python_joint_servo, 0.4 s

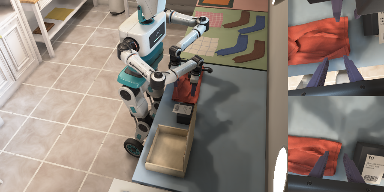R joints 82 25 -90 95 -95 88 57, 446 -74 108, -5 1 -100, 23 -97 -2, 46. L joints 92 2 -99 107 -93 83 -61, 311 -54 122, 4 3 -100, 23 -97 -2, 47. Torso joints 376. Base. Camera 959 -1413 1452, -41 60 -69, 86 51 -7
right.servo_j([1.437, 0.431, -1.570, 1.654, -1.650, 1.532, 0.991])
right.gripper.move(0.046)
left.servo_j([1.604, 0.028, -1.725, 1.870, -1.616, 1.451, -1.068])
left.gripper.move(0.047)
torso.move(0.376)
base.move(0.000, 0.000, 0.000)

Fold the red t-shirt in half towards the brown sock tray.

right.servo_j([1.392, 0.439, -1.586, 1.637, -1.678, 1.484, 0.969])
left.servo_j([1.550, -0.079, -1.772, 1.720, -1.646, 1.433, -1.103])
